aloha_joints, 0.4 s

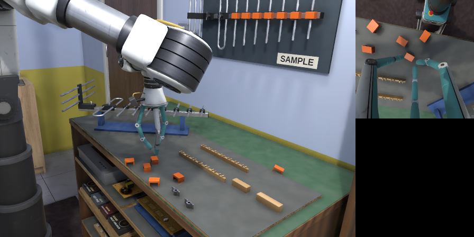R joints 56 51 -86 130 59 -87 10, 402 -155 57, 0 0 -100, 36 93 0, 30, tips 0 -42 200, 10 5 200, -9 6 200. Torso joints 486. Base. Camera -85 -903 453, 59 75 -32, 79 -61 2
[0.969, 0.887, -1.499, 2.266, 1.025, -1.514, 0.183, 0.17, 0.000, -0.042, 0.200, 0.010, 0.005, 0.200, -0.009, 0.006, 0.200, 0.486, 0.000, 0.000, 0.000]

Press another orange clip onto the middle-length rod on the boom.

[0.964, 0.893, -1.498, 2.266, 1.024, -1.512, 0.192, 0.17, 0.000, -0.042, 0.200, 0.010, 0.005, 0.200, -0.009, 0.006, 0.200, 0.486, 0.000, 0.000, 0.000]
